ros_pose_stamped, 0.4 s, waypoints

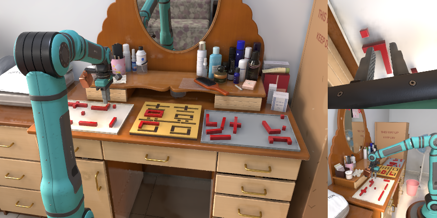R 663 38 68, 0 0 -100, -100 6 0, 26. Camera -554 -416 696, 87 12 -48, 13 -99 -2
pose: {position: {x: 0.6629, y: 0.0383, z: 0.0681}, orientation: {x: 0.687, y: -0.727, z: 0.001, w: 0.002}}
gripper: {position: 0.0259}

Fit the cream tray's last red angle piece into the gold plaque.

pose: {position: {x: 0.6665, y: 0.0795, z: 0.0490}, orientation: {x: 0.687, y: -0.727, z: -0.002, w: -0.001}}
